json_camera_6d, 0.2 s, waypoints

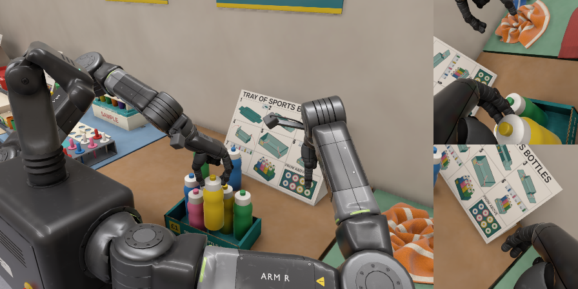R 226 69 813, 4 88 47, 30 -46 83, 73, tips 15 3 125, 24 91 126, 6 91 125, -10 40 66, -21 39 60. L -9 91 849, 4 88 48, -98 13 -17, 34, tips 15 -20 124, 24 -71 126, 6 -68 125, -10 -43 56, -22 -42 51. Base. Camera 699, -4 -88 -48
{"right": {"position": [0.226, 0.069, 0.813], "rotation": [-0.952, -0.110, 0.287, 0.304, -0.463, 0.833], "gripper": 0.073, "thumb": [0.015, 0.003, 0.125], "index": [0.024, 0.091, 0.126], "middle": [0.006, 0.091, 0.125], "ring": [-0.010, 0.040, 0.066], "little": [-0.021, 0.039, 0.060]}, "left": {"position": [-0.009, 0.091, 0.849], "rotation": [0.218, 0.461, -0.860, -0.975, 0.134, -0.175], "gripper": 0.034, "thumb": [0.015, -0.020, 0.124], "index": [0.024, -0.071, 0.126], "middle": [0.006, -0.068, 0.125], "ring": [-0.010, -0.043, 0.056], "little": [-0.022, -0.042, 0.051]}, "base": [0.000, 0.000, 0.000]}

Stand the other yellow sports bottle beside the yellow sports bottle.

{"right": {"position": [0.225, 0.069, 0.814], "rotation": [-0.952, -0.110, 0.287, 0.304, -0.462, 0.833], "gripper": 0.073, "thumb": [0.015, 0.004, 0.124], "index": [0.024, 0.091, 0.126], "middle": [0.007, 0.090, 0.125], "ring": [-0.010, 0.040, 0.066], "little": [-0.021, 0.039, 0.059]}, "left": {"position": [-0.008, 0.103, 0.863], "rotation": [0.218, 0.460, -0.861, -0.975, 0.135, -0.174], "gripper": 0.020, "thumb": [0.017, -0.044, 0.118], "index": [0.022, -0.058, 0.123], "middle": [0.006, -0.057, 0.122], "ring": [-0.010, -0.043, 0.056], "little": [-0.021, -0.041, 0.051]}, "base": [0.000, 0.000, 0.000]}
